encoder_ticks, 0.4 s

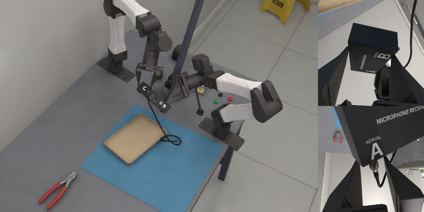R joints 71 -1 90 56 121 24, 245 17 222, 65 30 -70, -55 82 -15, 42. L joints 102 -44 158 6 156 -20, 182 94 146, 82 -53 -21, 50 48 72, 74. Camera 1170 733 1395, -56 -38 -74, -62 79 6
2857,2038,3070,2680,3424,2320,42,3205,1548,3847,2118,3818,1822,74

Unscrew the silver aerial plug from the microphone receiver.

2945,2208,2900,2909,3674,2531,42,3205,1548,3847,2118,3818,1822,69
